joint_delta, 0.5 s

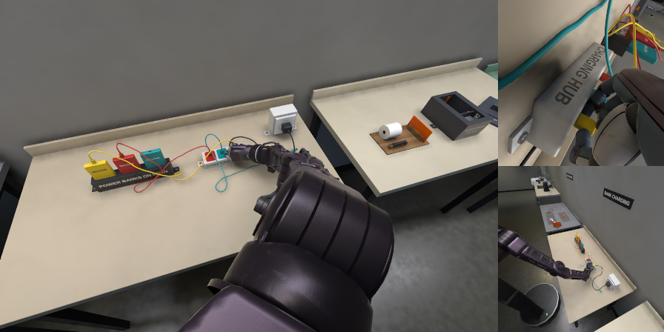R joints 9 45 -15 26 -8 44 -27, 424 -567 39, 71 -61 -37, 63 78 -8, 3, tips 10 30 88, 14 55 92, 6 38 52, -8 36 47, -19 36 43. Torso joints 804. Base. Head -61 53. Camera 85 -67 717, 29 -53 -80, -88 -48 0

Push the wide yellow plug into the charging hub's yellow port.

R361537561710542387497512t503490502i500505499m500499507r500498505l501498505 E501500
